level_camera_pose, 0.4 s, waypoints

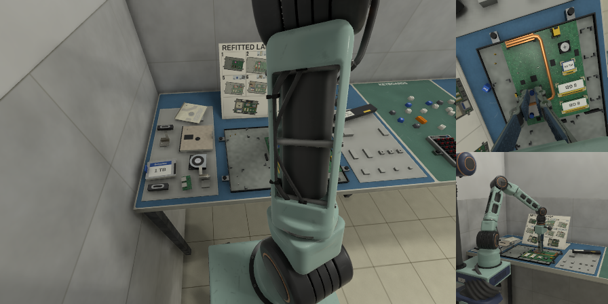R 245 506 463, 0 100 0, 8 0 -100, 15. Base. Head -6 52. Camera 1399, 0 79 62, 100 0 0
R561626366500600500508500400015 B500500500 E500500

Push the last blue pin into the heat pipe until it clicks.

R561624366500600500509500400015 E502498
